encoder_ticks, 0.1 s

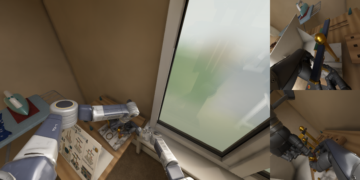R joints -19 24 4 38 103 -55 -35, 497 130 873, -27 96 -12, 96 27 0, 20, tips 15 23 124, 15 71 125, 6 43 74, -10 40 66, -22 39 59. L joints 15 73 -106 71 63 -99 153, 492 152 892, -1 -7 -100, 2 -100 7, 19, tips 15 -23 124, 15 -71 125, 6 -43 74, -10 -40 66, -22 -39 60. Torso joints 671. Base. Head 4 39. Camera 120 7 1543, 77 6 -64, 7 -100 0
1834,2320,2092,2478,3219,1427,1645,20,15,23,124,15,71,125,6,43,74,-10,40,66,-22,39,59,2224,2879,838,2855,2765,920,3783,19,15,-23,124,15,-71,125,6,-43,74,-10,-40,66,-22,-39,60,671,0,0,2048,2097,2495

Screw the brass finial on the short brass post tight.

1818,2338,2089,2451,3221,1428,1636,19,15,23,125,15,71,126,6,44,75,-10,40,66,-21,39,59,2214,2857,837,2826,2757,933,3792,19,15,-23,124,15,-71,125,6,-44,73,-10,-41,66,-22,-39,60,671,0,0,2048,2097,2495
